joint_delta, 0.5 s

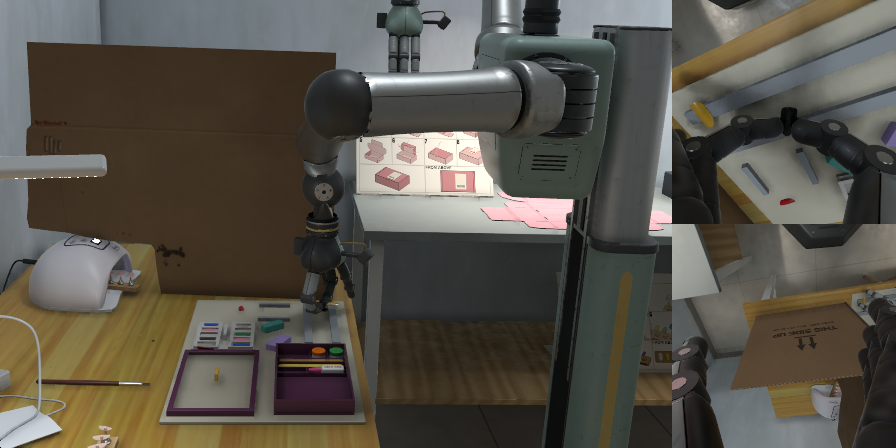R joints 10 135 43 138 -72 65 75, 278 -251 433, 0 0 -100, 0 100 0, 126, tips 0 -75 145, 23 74 147, 0 74 147, -23 74 147. L joints 91 26 -111 113 -69 -7 63, 426 88 32, -1 -3 -100, 39 92 -3, 5, tips 0 15 129, 23 -91 138, 0 -8 130, -23 -90 138. Torso joints 681. Base. Camera 385 1426 565, 1 -96 -27, -100 -2 3

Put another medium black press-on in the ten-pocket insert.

R501501500499499501499500 L500527513342498558505497t500499499i500500500m500503498r500500500 B500500500
